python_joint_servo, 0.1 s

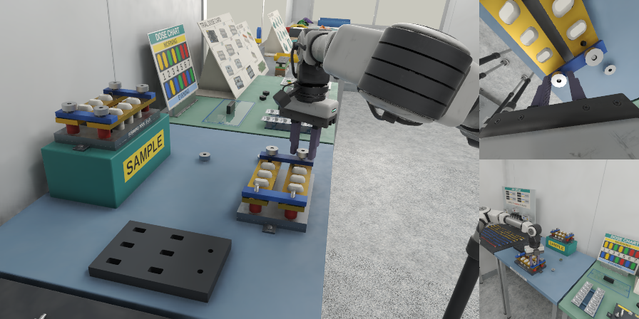R joints -52 109 82 132 71 83 -143, 571 -105 81, 0 0 -100, 89 -46 0, 33. Torso joints 596. Base. Camera 596 683 429, 13 -89 -44, -99 -16 4
arm.servo_j([-0.901, 1.903, 1.439, 2.302, 1.237, 1.443, -2.496])
arm.gripper.move(0.033)
torso.move(0.596)
base.move(0.000, 0.000, 0.000)

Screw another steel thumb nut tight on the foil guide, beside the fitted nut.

arm.servo_j([-0.906, 1.941, 1.455, 2.301, 1.219, 1.407, -2.727])
arm.gripper.move(0.000)
